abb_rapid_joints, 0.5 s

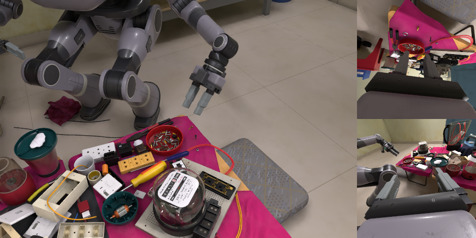R joints -17 25 -4 118 -85 64 -78, 315 -112 505, 22 95 -22, 98 -22 3, 94. L joints -36 14 48 102 77 -73 -78, 231 466 373, 61 -33 -72, 48 88 0, 39. Torso joints 22. Camera 886 663 948, -69 -26 -67, -31 95 -5
T_ROB_R: MoveAbsJ [-17.2,25.4,-4.4,117.6,-84.6,64.4,-78.1], vmax, fine, tool0;
T_ROB_R: g_MoveTo 94.0;
T_ROB_L: MoveAbsJ [-35.5,14.3,47.8,101.8,77.2,-72.6,-77.9], vmax, fine, tool0;
T_ROB_L: g_MoveTo 38.9;
Set_torso [21.5];

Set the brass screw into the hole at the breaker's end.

T_ROB_L: MoveAbsJ [-33.8,13.1,45.2,94.0,76.9,-69.5,-85.7], vmax, fine, tool0;
T_ROB_L: g_MoveTo 39.2;
